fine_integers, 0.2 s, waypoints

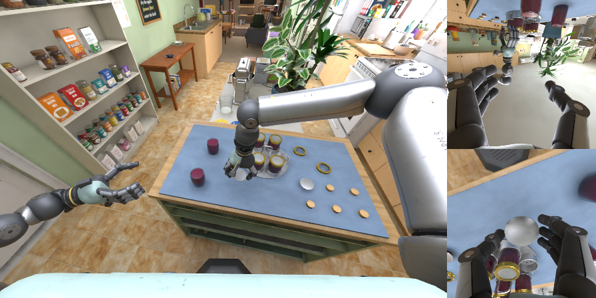R 480 -64 1001, 1 1 -100, 40 92 1, 58, tips 0 -38 145, 23 36 147, 0 38 147, -23 36 147. L 393 299 1114, 44 -90 -2, 90 44 1, 84, tips 0 51 145, 23 -50 146, 0 -50 147, -23 -50 147. Base. Camera 133 4 1543, 67 0 -74, 1 -100 0
47972,-6351,100114,6418,30717,167,5832,0,-3834,14475,2303,3611,14686,0,3768,14676,-2303,3614,14666,39345,29879,111437,8805,14028,-8538,8357,0,5144,14505,2303,-4964,14647,0,-4983,14664,-2303,-4975,14669,0,0,0

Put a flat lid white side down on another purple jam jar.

49334,-1232,100839,5748,30860,149,5579,0,-3708,14466,2303,3664,14679,0,3597,14672,-2303,3577,14662,39352,29828,111468,8812,14028,-8534,8415,0,5093,14493,2303,-5033,14639,0,-5031,14659,-2303,-5009,14668,-7,-5,-3
